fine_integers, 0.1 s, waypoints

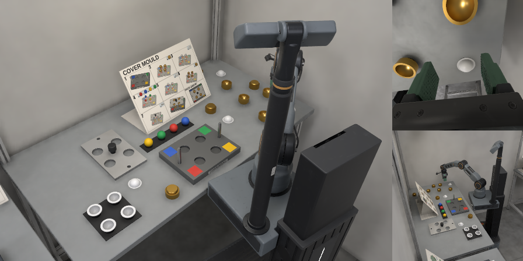R 467 -408 990, 0 0 -100, 16 -99 0, 66. Base. Camera -555 730 1967, 63 -42 -65, -54 -84 1
46653,-40837,99002,31291,2504,37,6600,0,0,0

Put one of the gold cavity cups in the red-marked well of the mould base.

52380,-41378,95277,31216,2772,146,6600,77,-1,15
